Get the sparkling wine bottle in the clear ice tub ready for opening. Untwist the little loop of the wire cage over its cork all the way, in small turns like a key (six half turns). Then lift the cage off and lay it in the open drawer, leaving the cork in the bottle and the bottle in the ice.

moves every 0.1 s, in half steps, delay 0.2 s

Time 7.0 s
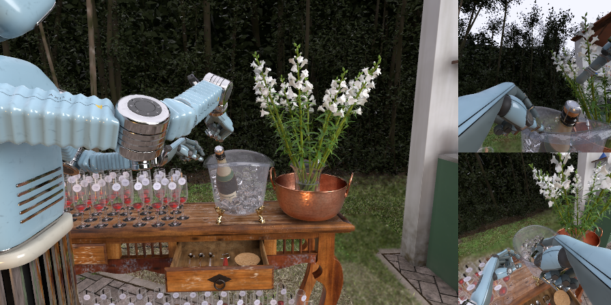C510 R479526493433568528554520582000t535619586i532667626m506562569r490558562l478557557e457507383 L471549528578561518484547413000t518427627i517394627m506432581r491437570l479439562e358545509

L500498500
R501498497500502500500
hold
hold
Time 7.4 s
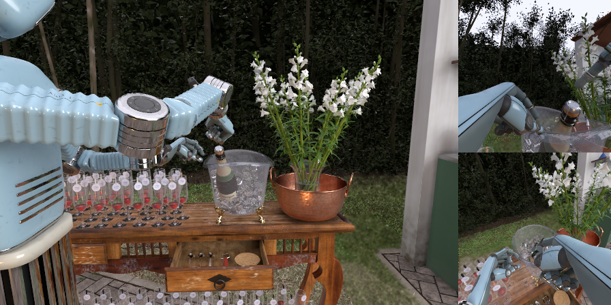C510 R479527494433569528554520582000t535619586i532667626m506562569r490558562l478557557e457506384 L471549528578561518484547413000t517429627i517393627m507431581r491437572l479439563e358545509

hold
R503514508e498498507 L513498495t500498500i500502500
R507526515500502500500e496494514 L527498493500502500500
R508528516e494496515 L533498493
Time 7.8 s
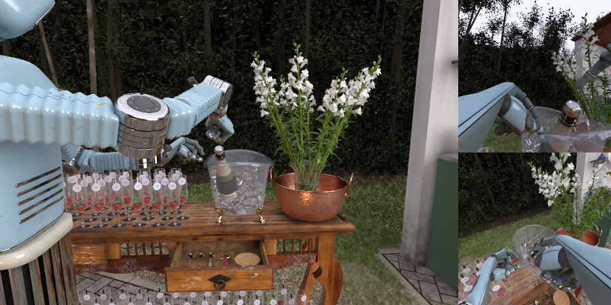C510 R479528494433569528555520581000t535619586i532667626m506562569r490558562l478557557e457506384 L471549528577561518484547413000t517429627i517393627m507431581r491437572l479439563e358545509

R507522515500502500500e494496515 L532498493500502500500
R504518511e496496512 L525498494t499499499
R501514508e497496510 L519498494
R501508504 L515498495
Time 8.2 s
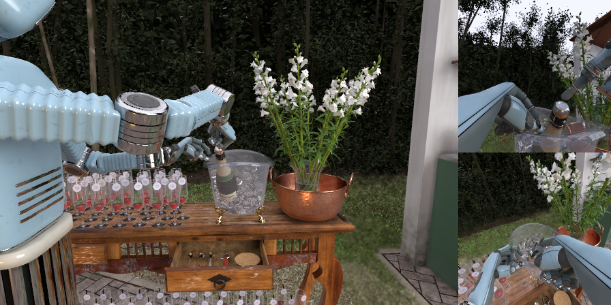C510 R481533498433569529556520581000t535619586i532667626m506562569r490558562l478557557e456506387 L478548526578560517483547413000t517428627i517395627m507431581r491437572l479439563e364547509

L513498495
L508498497
hold
hold
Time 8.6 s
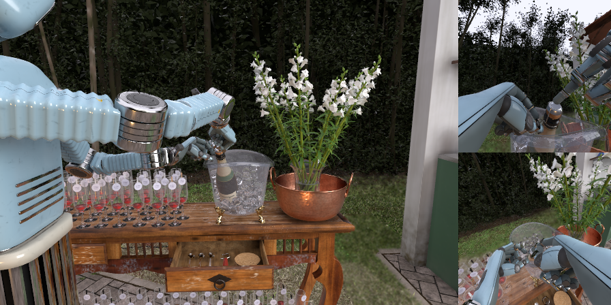C510 R481535499433569529556520581000t535619586i532667626m506562569r490558562l478557557e455505388 L482548526578561517483547413000t517427626i517395627m507431581r491437572l479439563e368548509

L499500498
hold
R500500500
hold
R499502503
hold
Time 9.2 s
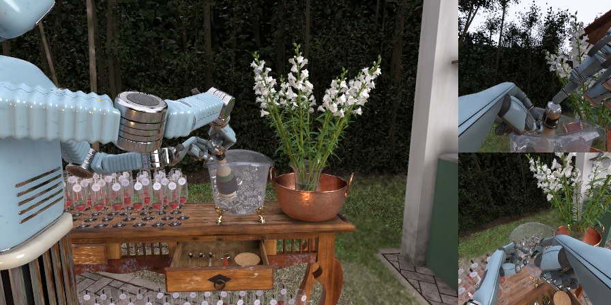C510 R481535499433569529556520580000t535619586i532667626m506562569r490558562l478557557e455505388 L482548525578561517483547413000t517427626i517395627m507431581r491437572l479439563e369549509

R500502500
R500502500i500500501 L500498500
hold
R499504503
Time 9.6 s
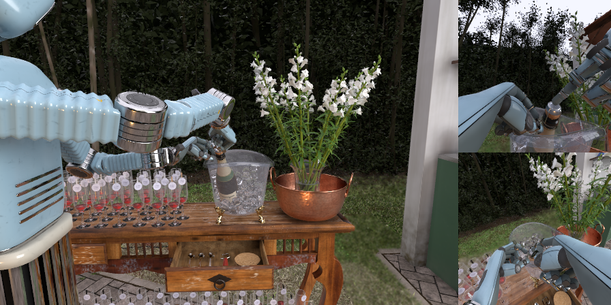C510 R481535499433569529556520580000t535619586i532667627m506562569r490558562l478557557e455505389 L482548525578560517483547413000t517427626i517395627m507431581r491437572l479439563e369549509

hold
R498502501
Ri499501499
R499504503 L500500500
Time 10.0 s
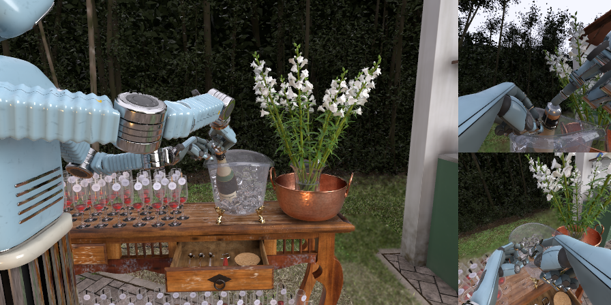C510 R481536499434569530556519580000t535619586i532666628m506562569r490558562l478557557e455505389 L482548525578560517483547413000t517427626i517395627m507431581r491437572l479439563e369549509

Ri499502499
Ri499502499
hold
Ri499502498
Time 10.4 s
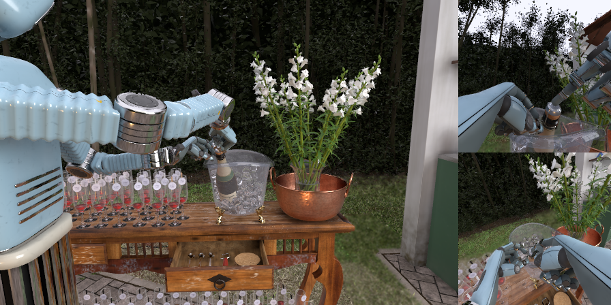C510 R481536499434569530556519580000t535619586i532666628m506562569r490558562l478557557e455506389 L482548525578560517483547413000t517427626i517395627m507431581r491437572l479439563e369549509

Ri499503498 Lt499496500i500504500
Lt499494500
Li500505500
Ri499503498 Lt500494499i501505500
